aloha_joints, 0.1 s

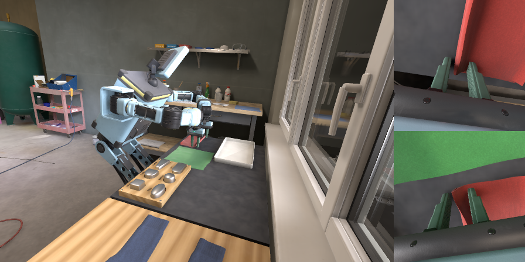R joints 119 11 -96 97 -96 83 0, 459 18 14, 0 0 -100, -100 6 0, 29. L joints 124 52 -103 116 84 -79 -30, 468 241 14, 1 1 -100, -100 7 0, 28. Torso joints 298. Base. Camera 785 -1138 488, -25 92 -30, 96 29 7
[2.166, 0.910, -1.794, 2.020, 1.466, -1.377, -0.521, 0.25, 2.077, 0.188, -1.680, 1.691, -1.670, 1.456, 0.004, 0.26, 0.298, 0.000, 0.000, 0.000]

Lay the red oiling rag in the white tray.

[2.157, 0.916, -1.799, 2.036, 1.456, -1.372, -0.512, 0.21, 2.073, 0.187, -1.684, 1.705, -1.672, 1.456, 0.018, 0.19, 0.297, 0.000, 0.000, 0.000]
